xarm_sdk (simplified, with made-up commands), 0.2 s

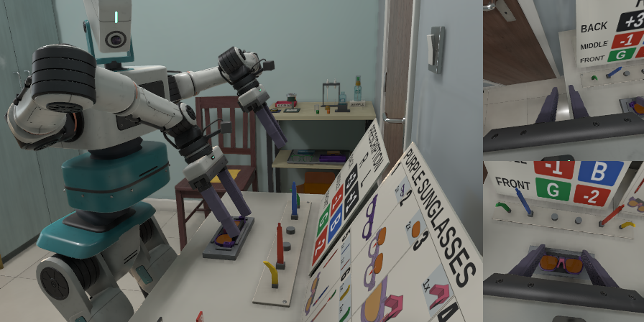R 435 -87 47, 47 7 -88, 15 -99 0, 91. L 438 213 152, 49 7 -87, 16 -99 1, 27. Base. Camera 784 -831 438, -39 87 -29, 92 39 -6
right.set_servo_cartesian([434.6, -86.8, 47.4, -180.0, -28.1, 8.7])
right.set_gripper_position(604)
left.set_servo_cartesian([438.2, 213.4, 152.1, 179.6, -29.9, 9.3])
left.set_gripper_position(179)
base.move(0.0, 0.0, 0.0)

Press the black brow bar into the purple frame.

right.set_servo_cartesian([434.7, -86.6, 47.1, -180.0, -28.2, 8.7])
right.set_gripper_position(338)
left.set_servo_cartesian([438.2, 213.5, 151.9, 179.6, -29.9, 9.3])
base.move(0.1, 0.1, 0.0)
